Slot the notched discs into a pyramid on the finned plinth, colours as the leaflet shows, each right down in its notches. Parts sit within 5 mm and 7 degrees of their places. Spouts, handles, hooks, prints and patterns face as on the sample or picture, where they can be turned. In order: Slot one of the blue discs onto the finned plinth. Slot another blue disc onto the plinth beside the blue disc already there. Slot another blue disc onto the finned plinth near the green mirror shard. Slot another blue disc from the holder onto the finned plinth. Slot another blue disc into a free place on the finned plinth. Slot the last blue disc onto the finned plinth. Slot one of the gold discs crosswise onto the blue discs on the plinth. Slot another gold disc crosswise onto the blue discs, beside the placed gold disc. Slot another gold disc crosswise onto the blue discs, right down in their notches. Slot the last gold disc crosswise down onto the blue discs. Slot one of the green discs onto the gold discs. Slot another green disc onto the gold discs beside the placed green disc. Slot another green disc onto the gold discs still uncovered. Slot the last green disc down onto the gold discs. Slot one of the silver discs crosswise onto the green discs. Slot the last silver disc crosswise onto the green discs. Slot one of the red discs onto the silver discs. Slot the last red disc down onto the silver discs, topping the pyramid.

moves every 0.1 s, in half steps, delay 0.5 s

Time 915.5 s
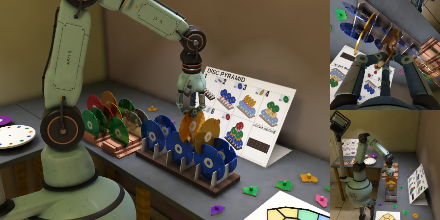C523 R522619525503600507427497568000t500494644i504506644m495506645e444520504

R500496500t500496500i503502500m497502500
R500484504496504502500t500493500i505501500m494502499
R500470506492506503500t500491501i506501501m494501500
R501460508490506501500t500494502i507500502m494501501
R503456508492506501500t500501502i500497502m502497501
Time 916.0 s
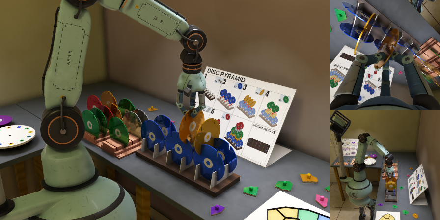C523 R522619525502600507427496568002t500492645i506508645m493507646e444520504

R502468504t500503501i499497501m503497500
R500486500498500502500t500504500i497497500m504497500
R500496500t500505500i496497500m504497500
Rt500505500i496497500m504498500
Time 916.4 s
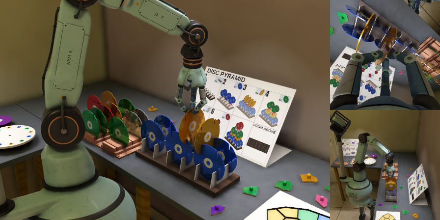C523 R522613526501600502430499571015t500484645i511509645m487509646e443520504

R500504500t500505500i496498500m504497500
R500506500t500505500i495497500m505497500
R500508500t500505500
R500512500t500504498i494497497m505497497
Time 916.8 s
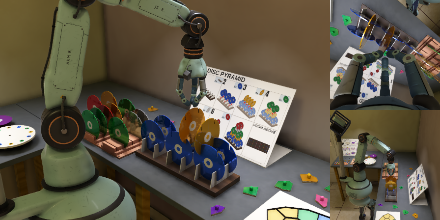C523 R522609527500600500430500572006t500489647i509505647m491505647e442519504

R500516500t500505497i493496496m507496496
R500520500t500506497i493496496m507496496
R500520500
R500522500t500507498i490494495m510494495
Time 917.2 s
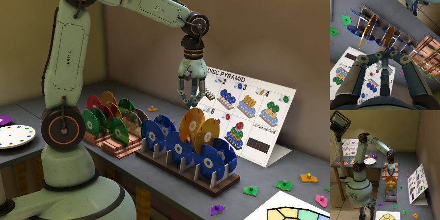C523 R522610527500600500430500572000t500492647i507504648m493504648e443520504

R500528502t500507497i489493494m511493494
R500530502t500508496i488492493m512493493
R500532502t500508496i487492492m513492492
R500532502t500508496i486491491m514491491
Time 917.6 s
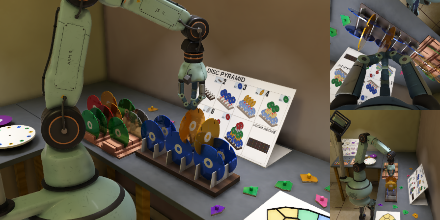C523 R522612527500600500430500572000t500494646i506504647m494504647e444520505

R500532502t500507497i487491492m512491492
Rt500505498i489491493m510492493
hold
Rt500506498i487490492m511491493
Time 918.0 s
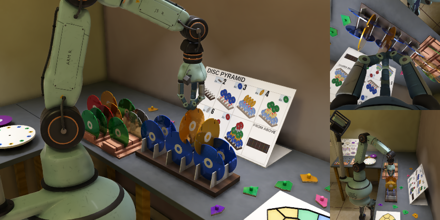C523 R522613526501600500430500572000t500496645i506505648m495505647e443520505

Ri486490491m513490492
R500532502t500506498i485489490m514489491
R498534500t500507498i484488490m515488490
R496536500t500507498i483487489m516487489
R496538500t500507497i482486487m517486487
R496538500t500508497i481485486m518484487
R498538500t500508497i480484485m519484486
Rt500508496i479483484m520483484
Rt500509496i478483483m521483484
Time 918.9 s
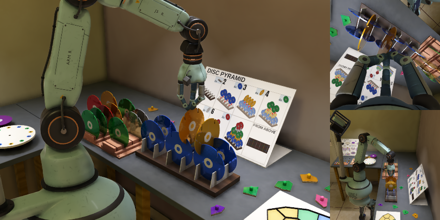C523 R522613526501600500430501572000t500499643i506508648m495508648e443520505

Rt500510495i477482482m522482482
hold
Rt500511494i476481480m524481480
R498538500t500512494i475480479
R500540498t500513493i474480478m525480479
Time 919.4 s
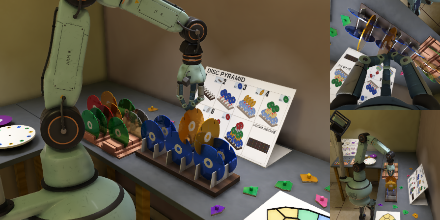C523 R522613526501600501430500572000t500501642i505508648m495508648e443520505

R500540496i473479477m526479478
R500542496t500514492i472479476m527479476
Ri471478475
R500542498t500514492m528478475
hold
R502542498
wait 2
R504540498
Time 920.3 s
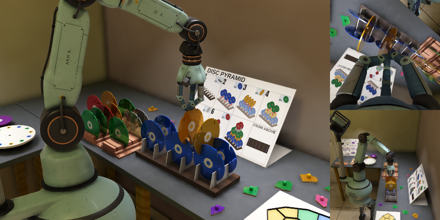C523 R521614525501600501430500572000t500501641i505509648m496509648e443520505

R504528498t500515491
R502522498
R502518498
hold
Ri471479474
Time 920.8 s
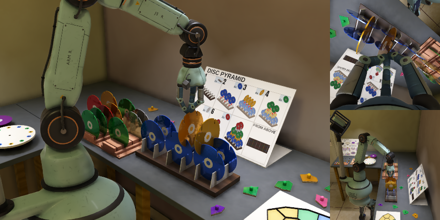C523 R522616525501600500430500572000t500500643i505507648m495507647e444520505

R500516498
hold
hold
hold
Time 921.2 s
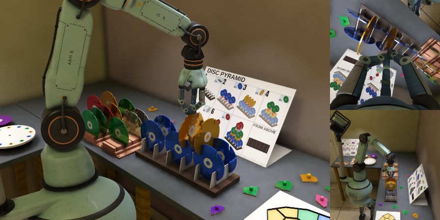C523 R523617525500600500430500572000t500500643i505507648m495507648e445520505

R500520498
R500524500
R502530502
R502534502
R502538502
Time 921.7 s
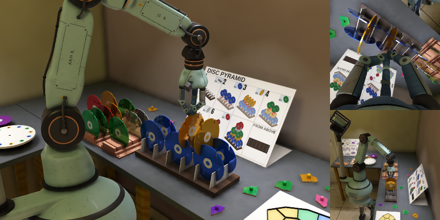C523 R523617525500600500430500572000t500500643i505507648m495507648e445520505

R502540502
R502538502
R500538500
hold
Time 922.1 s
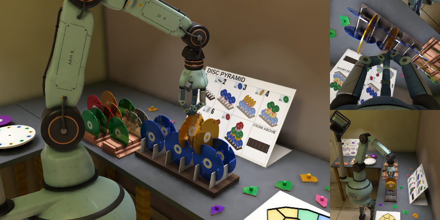C523 R523617526501600500430500572000t500500642i505508648m495508648e446520505

hold
hold
R500526500
R500512500
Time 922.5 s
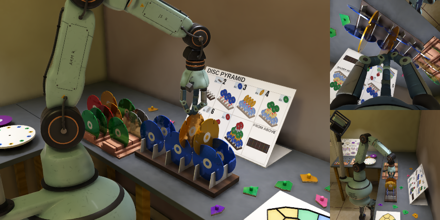C523 R524618526501600500431500572000t500501642i505508648m495508648e447521506

R500500500
R500490500i472480475m528480475
R498482500t500509494i480486483m520486483
R496480502500502500500t500496499i497496494m504496494
R485482515500504500500t500486502i509503498m492503498
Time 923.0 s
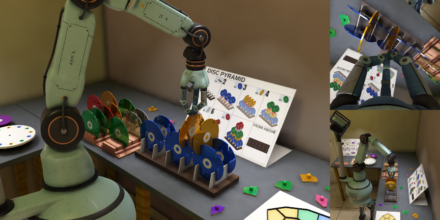C523 R524618526500600500431500572000t500500643i505507648m495507648e447521506

R470486531500508500500t500485503i509504499m491504499
R456492546500520500500
R444498557500530500500i505503501
R439504563500536502500
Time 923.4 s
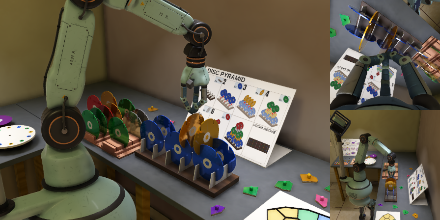C523 R524614527500600500431500572000t500497644i506505647m494505647e446520505

R437506565500538502500m499500500
R437508565500538502500
R437510565502538502500
R437512565502540504500
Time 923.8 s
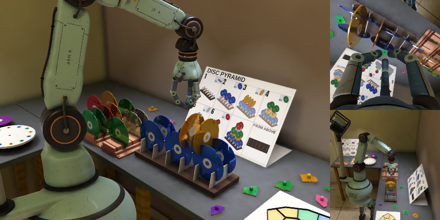C523 R515612536500600500442500581018t500483647i514508646m486509646e439519506

R437512565502540504500
R437514565502540502500
R437514565500538502500
R437514563500538504500
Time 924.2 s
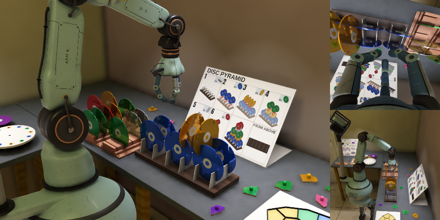C523 R501614550499600499467500594019t500482647i515509646m485509646e434519507

R437516563502540504500
R439518565502540502500
R437518565502540502500
R437518565502538504500
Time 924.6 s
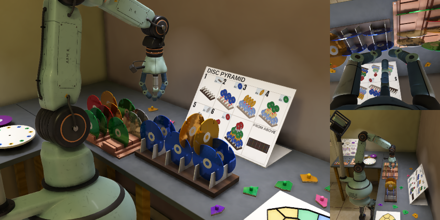C523 R487617564498600500496500600019t500482647i515509646m485509646e431519509

R439520563502538504500
R439522565500540502500
R439524563500540502500
R439526561502538504500
